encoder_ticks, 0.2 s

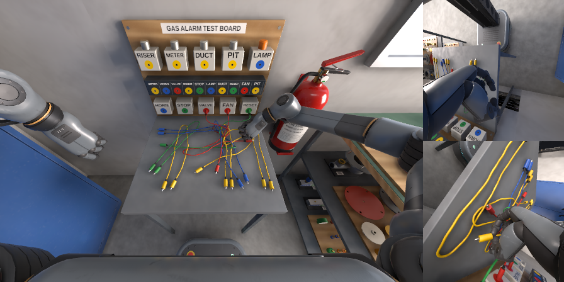R joints 65 67 -84 81 -40 51 8, 614 -150 795, 65 47 -59, -75 52 -42, 0, tips 15 38 106, 24 51 108, 6 44 68, -13 40 60. L joints 89 126 -90 125 -69 70 57, 406 371 945, 62 31 -73, 44 63 64, 6, tips 17 -30 107, 25 -62 109, 6 -44 75, -13 -40 67. Torso joints 531. Base. Head 0 50. Camera 127 0 1282, 65 0 -76, 0 -100 0
2782,2815,1095,2971,1596,2624,2134,0,15,38,106,24,51,108,6,44,68,-13,40,60,3062,3484,1022,3473,1258,2839,2699,6,17,-30,107,25,-62,109,6,-44,75,-13,-40,67,531,0,0,2048,2047,2614

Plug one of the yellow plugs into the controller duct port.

2783,2814,1095,2971,1596,2625,2135,0,20,52,99,23,38,99,6,44,65,-13,41,58,3062,3484,1022,3473,1258,2839,2699,6,18,-29,107,25,-62,109,6,-44,74,-13,-40,66,531,0,0,2048,2047,2614
